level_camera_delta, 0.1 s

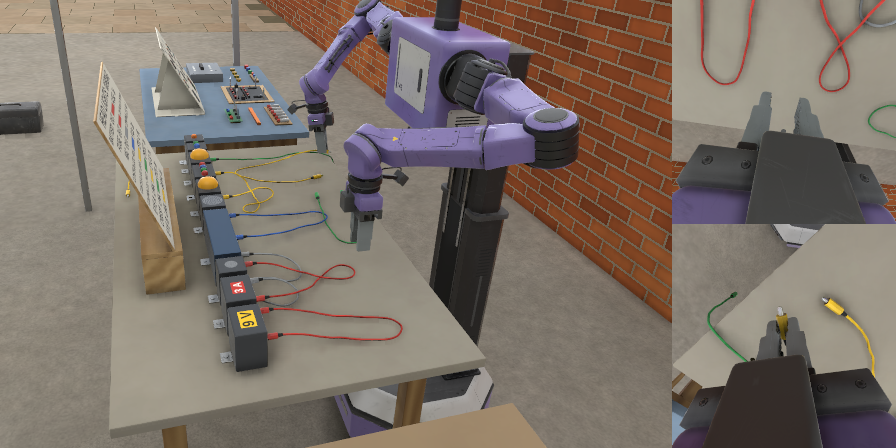R -9 694 1801, 16 99 -4, -19 -1 -98, 11. L 82 622 1086, 0 100 0, -30 0 95, 30. Base. Camera 1569, 2 47 88, 100 -5 0

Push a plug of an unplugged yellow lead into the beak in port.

R452495505499544499489 L499500500 B500500500
